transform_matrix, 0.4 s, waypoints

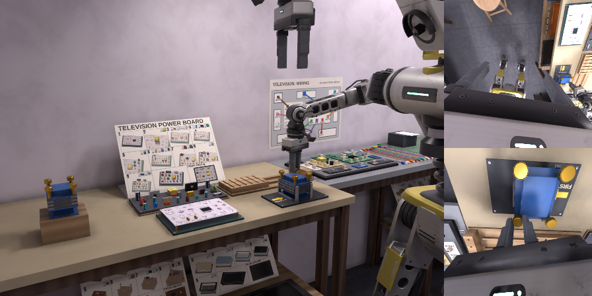R 222 -498 102, 0 0 -100, 84 54 0, 19. L 440 9 492, 0 0 -100, 0 -100 0, 110. Base. Camera 746 800 489, -18 -96 -22, -98 19 -2
right matrix: -0.541 0.841 -0.001 0.222 0.841 0.541 -0.004 -0.498 -0.003 -0.003 -1.000 0.102; gripper: 0.019
left matrix: 1.000 0.000 0.000 0.440 0.000 -1.000 0.001 0.009 0.000 -0.001 -1.000 0.492; gripper: 0.110
base: 0.000 0.000 0.000

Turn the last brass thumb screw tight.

right matrix: -0.081 0.997 -0.001 0.223 0.997 0.081 -0.003 -0.496 -0.003 -0.001 -1.000 0.102; gripper: 0.010
left matrix: 1.000 0.000 -0.001 0.441 0.000 -1.000 0.000 0.010 -0.001 0.000 -1.000 0.492
